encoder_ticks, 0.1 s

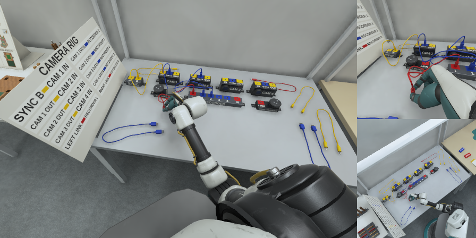R joints 10 8 110 9 -64 54, 545 -235 838, 38 52 -77, 80 -60 -1, 0, tips 15 35 124, 17 57 126, 7 45 63, -10 43 56, -22 42 51. Torso joints 311. Base. Head -29 50. Camera 88 -40 1403, 52 -31 -80, -48 -88 3
2157,2140,3295,2155,1324,2664,0,15,35,124,17,57,126,7,45,63,-10,43,56,-22,42,51,311,0,0,2048,1723,2613

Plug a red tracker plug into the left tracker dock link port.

2218,2186,3242,2199,1317,2669,0,16,44,122,18,47,123,6,45,63,-10,43,56,-21,42,52,311,0,0,2048,1722,2613
